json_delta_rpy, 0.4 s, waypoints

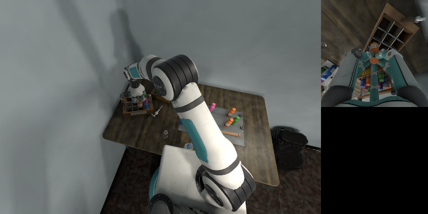R 485 455 174, 0 -1 -100, 100 -9 0, 18, tips 0 -17 146, 16 -5 145, 9 14 146, -10 13 146, -16 -6 146. Base. Camera 9 203 923, 51 10 -86, 20 -98 0

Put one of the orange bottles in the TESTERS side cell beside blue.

{"arm": {"position": {"x": 0.2, "y": -0.3, "z": -61.3}, "rotation": {"roll": 0.3, "pitch": -0.2, "yaw": 0.1}, "grip": 0.02, "thumb": {"thumb_x": 0.0, "thumb_y": 11.9, "thumb_z": -6.3}, "index": {"index_x": -16.1, "index_y": 5.6, "index_z": -9.8}, "middle": {"middle_x": -9.6, "middle_y": -13.8, "middle_z": -9.6}, "ring": {"ring_x": 9.5, "ring_y": -14.7, "ring_z": -10.0}, "little": {"little_x": 16.3, "little_y": 6.0, "little_z": -10.2}}, "base": {"forward": -0.1, "left": 0.3, "turn_left": 0.0}}
